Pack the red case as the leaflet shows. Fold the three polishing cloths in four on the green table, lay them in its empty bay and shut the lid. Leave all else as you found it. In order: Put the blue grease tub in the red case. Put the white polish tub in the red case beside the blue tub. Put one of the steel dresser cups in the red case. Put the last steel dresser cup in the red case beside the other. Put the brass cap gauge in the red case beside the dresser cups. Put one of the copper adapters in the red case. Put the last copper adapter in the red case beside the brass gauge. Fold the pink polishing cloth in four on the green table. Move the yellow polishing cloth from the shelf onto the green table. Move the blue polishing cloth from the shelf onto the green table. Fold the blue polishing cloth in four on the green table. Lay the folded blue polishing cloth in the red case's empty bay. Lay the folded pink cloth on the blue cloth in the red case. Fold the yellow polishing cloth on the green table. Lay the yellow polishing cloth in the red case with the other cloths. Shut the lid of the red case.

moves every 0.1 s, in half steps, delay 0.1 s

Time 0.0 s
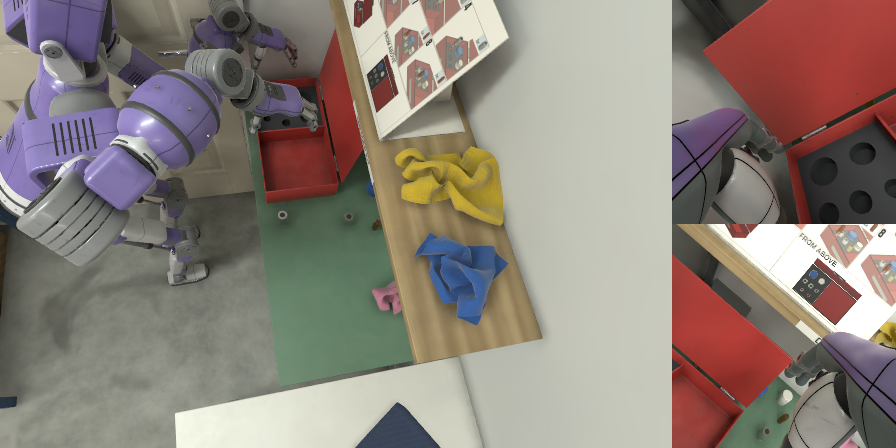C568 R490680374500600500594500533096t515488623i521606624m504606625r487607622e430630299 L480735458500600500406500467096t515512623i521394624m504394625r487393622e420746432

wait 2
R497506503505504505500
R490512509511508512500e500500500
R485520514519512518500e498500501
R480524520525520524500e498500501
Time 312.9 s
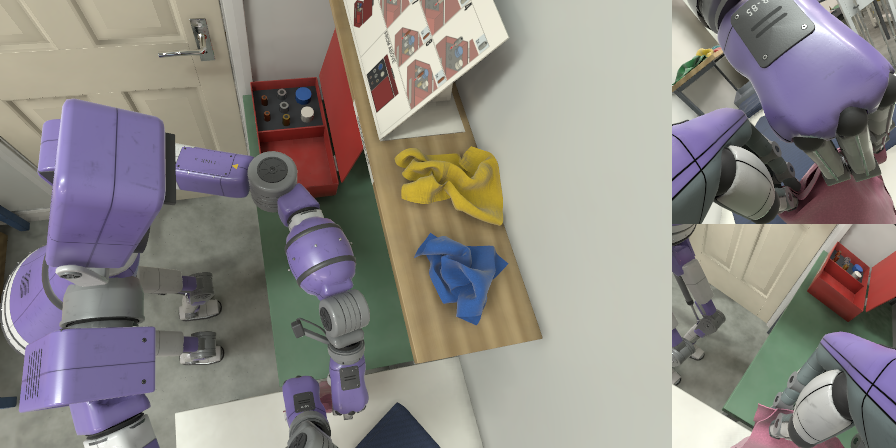C568 R503721241504597476484524596000t514539625i521550625m502549626r487546621e459698185 L524721244505597476484524596000t514458624i523448625m506448627r487453622e488685344

R494520547493500498500 L492522550491500498500e501516566
R491516552493500498500 L491516554494500500500
R491512554493500498500 L492512556496500499500
R491512554494502500500 L492512556494500500500
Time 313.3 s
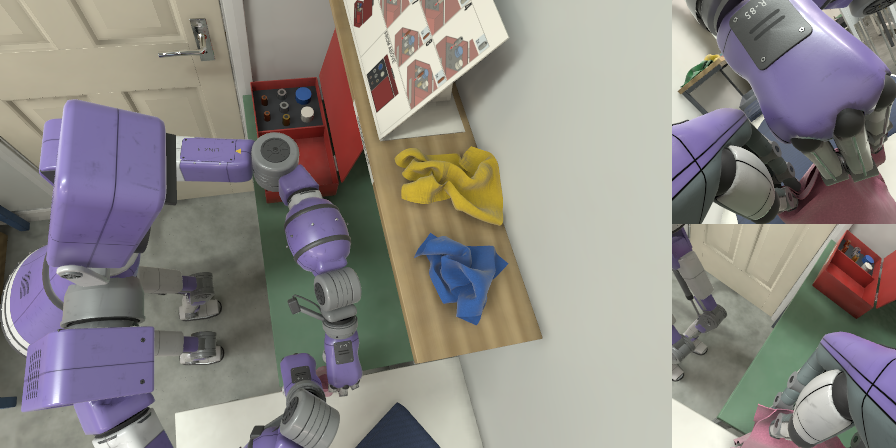C568 R502724250505596472484529594000t514539625i521550625m502549626r488546621e466703190 L522724254506596472484528595000t514458624i523448625m506448627r487453622e488688358

R491514554496502499500 L494516555494500500500
R491518552496500499500 L493518553496500499500
R493522551496500499500 L493522551496500499500
R492524550496500499500e528506528 L495524551496500501500
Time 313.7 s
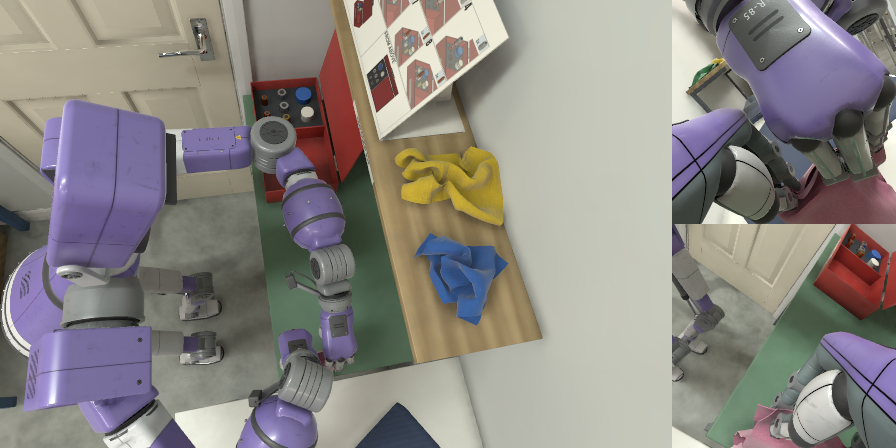C568 R500727261505595468484532593000t514539625i521550625m502549626r488546621e474707197 L521727264507595469484532593000t514458624i523448625m506448627r487453622e485693370

R492526550495500497500e527496524 L495526551496500501500
R492526548495500497500e526504528 L492526550496500499500
R492528550496500499500e527514534 L492530550496500499500
R494530547e522522536 L494532549496500499500
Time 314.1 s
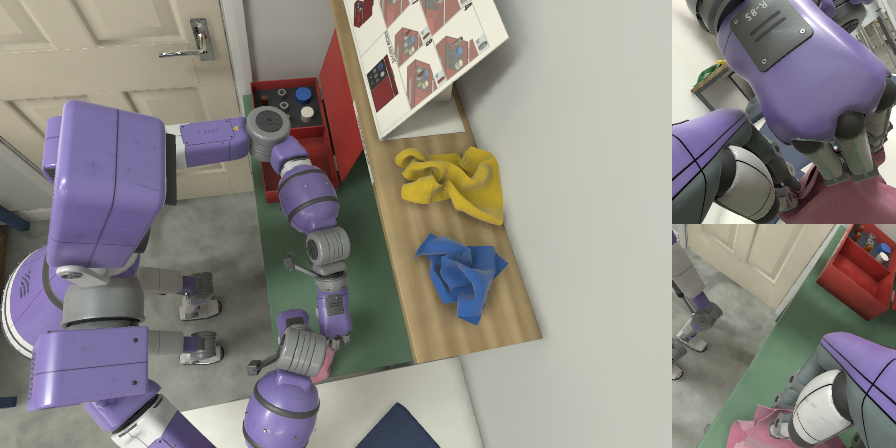C568 R499733272506593464484536592000t514540625i521550625m502549626r488546621e479708203 L519733276507593465485536592000t514458624i523448625m506448627r487453622e481698379

R493534545498500499500e519524534 L496536547496500501500
R493536543498500499500 L495536545496500501500
R493536543498500499500 L495536543
R493536543498500499500 L495536543498500499500e474520534
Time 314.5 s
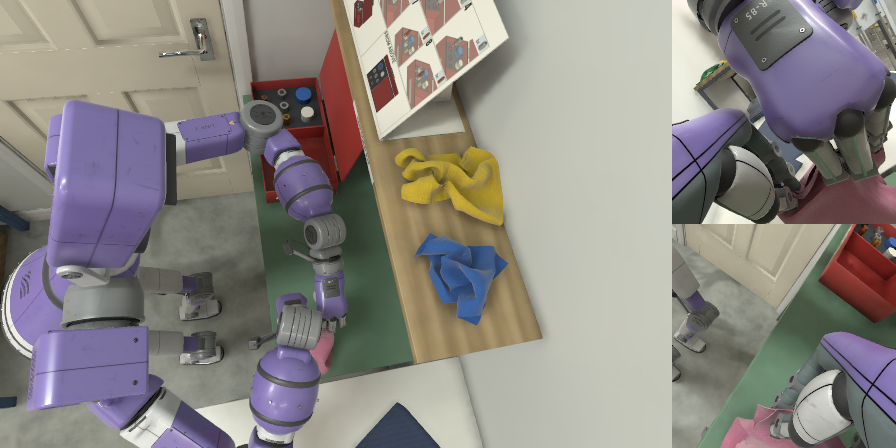C568 R498740280506593463484538591000t514540625i521550625m502549626r488546621e483713211 L518740283507593463485537591000t514458624i523448625m506448627r487453622e476704387

R494536541498500499500 L495536543498500499500
R493536543498500499500 L495536545496500499500
R493536543498500499500 L495536543
R493536543498500499500 L495536543
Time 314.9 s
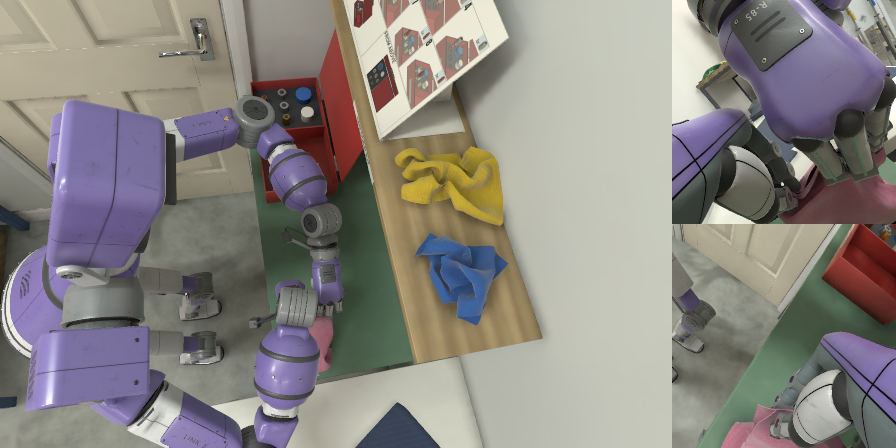C568 R497747288507592461485540590000t514540625i521550625m502549626r488546621e486718218 L517747292507592461485540591000t514458624i523448625m506448627r487453622e470710393

R493536543498500499500 L495536545498500501500
R495536543 L495534543
R493536543 L495536543
R493536543499500498500 L495536543498500499500
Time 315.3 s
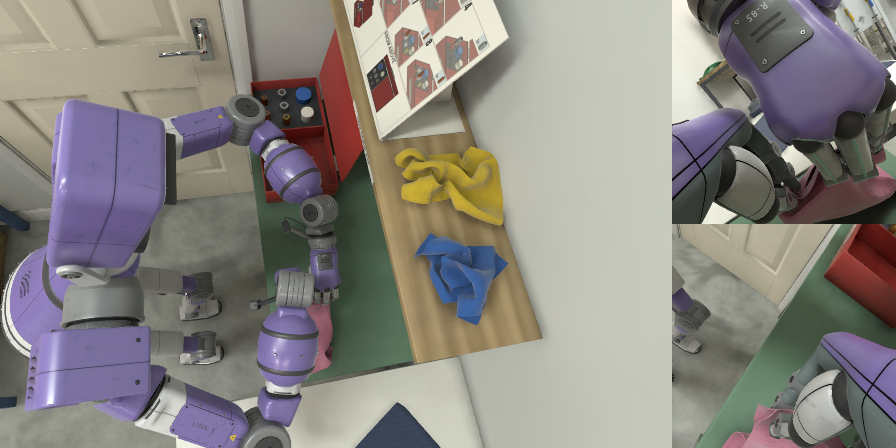C568 R496755297507591459485541590000t514540625i521550625m502549626r488546621e487722226 L516754301507591460485541590000t514458624i523448625m506448627r487453622e464715398

R493536543 L495536543
R492534541 L495536543e474512519
R492536541500500500500 L495536543
R493536543 L497534542
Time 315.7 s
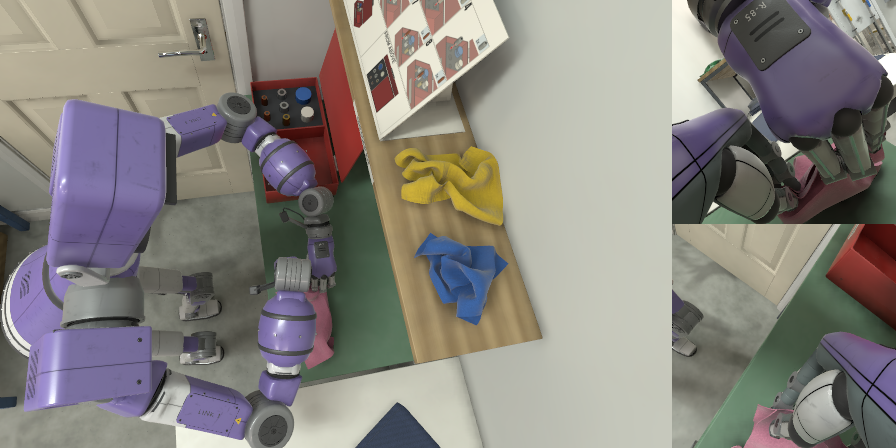C568 R495763307507591459485542590000t514540625i521550625m502549626r488546621e488726234 L515763311507591459485542590000t514458624i523447625m506448627r487453622e458718402

R493534543499500498500 L496534540i496522489
R493530537499500498500 L495530536
R495524528 L497524528
R495516520 L499516519498498501500
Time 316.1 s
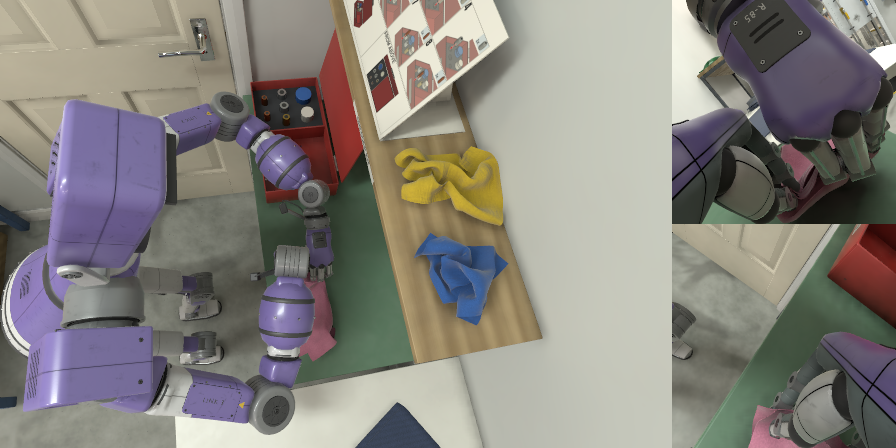C568 R494768313507591458485542589000t514540625i521550625m502549626r488546621e488729241 L514768317507591459485542590000t514458624i522447625m506448627r487453622e454721404

R497508511 Lt507462478
R497504505 L501502504500500500500
hold
hold
